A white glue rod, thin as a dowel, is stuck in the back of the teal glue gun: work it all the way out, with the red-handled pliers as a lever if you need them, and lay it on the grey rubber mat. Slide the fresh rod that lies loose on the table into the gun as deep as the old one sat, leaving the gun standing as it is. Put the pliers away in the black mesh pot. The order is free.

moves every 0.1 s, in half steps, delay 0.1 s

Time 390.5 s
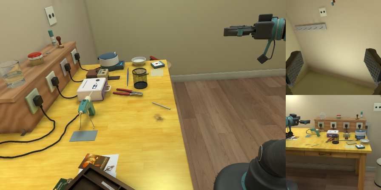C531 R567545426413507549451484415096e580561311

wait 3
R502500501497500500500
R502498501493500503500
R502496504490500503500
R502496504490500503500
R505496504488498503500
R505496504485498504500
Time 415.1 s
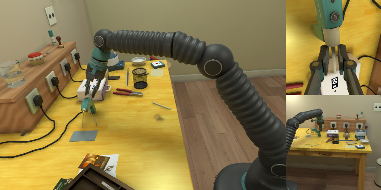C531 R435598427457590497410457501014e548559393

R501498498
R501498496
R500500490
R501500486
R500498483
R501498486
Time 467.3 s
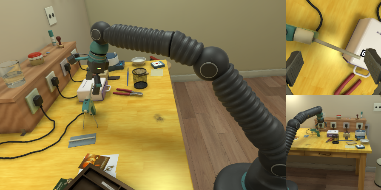C531 R436593430464593502462483591096e545561394

R498502506481534499500
R496504505480532498500
R498504503484528495500
R495508504488522489500
R492512501493514483500
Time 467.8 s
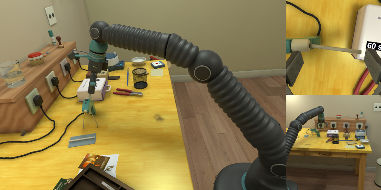C531 R436594432467595498488498599096e540566397

R490514500498506482500
R494510498501502486500
R498506499501500491500
hold
hold
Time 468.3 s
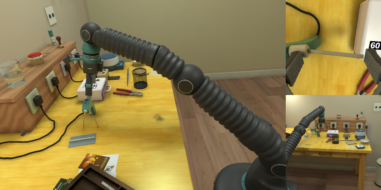C531 R434596431478597498490500600096e530577400

R500498500
hold
hold
R502502501
R502504501
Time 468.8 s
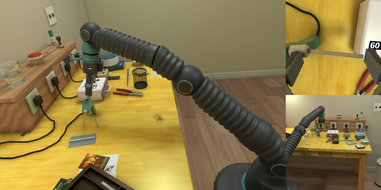C531 R434596431478597498490500600096e530577400

R500504500
hold
R500502500
R500502500
R498506499
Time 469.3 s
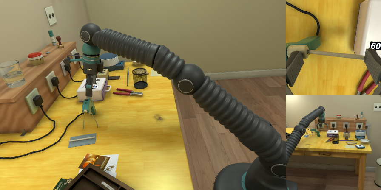C531 R434597431478597498490500600096e531576400

R498510499
R498514499
R497518500
R496522502
R496524502501500498497
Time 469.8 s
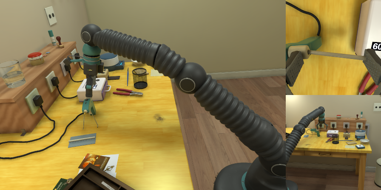C531 R434598431477597497490501600096e532575400

R496524502
hold
hold
hold
hold
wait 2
